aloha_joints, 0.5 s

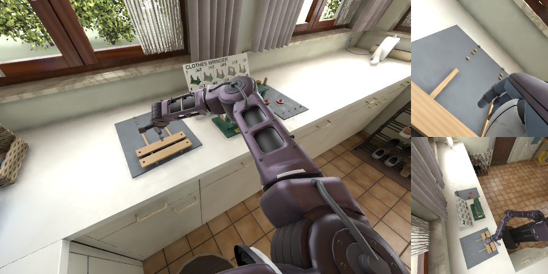R joints 96 23 -118 77 64 -44 68, 640 -76 87, 1 1 -100, 100 9 1, 34, tips 13 7 104, 13 71 105, 6 36 62, -9 34 55, -18 32 50. Torso joints 773. Base. Head -28 46. Camera 124 -40 561, 61 -32 -72, -47 -88 0
[1.669, 0.410, -2.065, 1.341, 1.110, -0.764, 1.178, 0.43, 0.013, 0.007, 0.104, 0.013, 0.071, 0.105, 0.006, 0.036, 0.062, -0.009, 0.034, 0.055, -0.018, 0.032, 0.050, 0.773, 0.000, 0.000, 0.000, -0.487, 0.803]

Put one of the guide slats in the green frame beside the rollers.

[1.639, 0.401, -2.066, 1.325, 1.072, -0.753, 1.205, 0.42, 0.013, 0.007, 0.104, 0.013, 0.071, 0.105, 0.006, 0.036, 0.063, -0.009, 0.034, 0.055, -0.018, 0.032, 0.050, 0.773, 0.000, 0.000, 0.000, -0.487, 0.803]
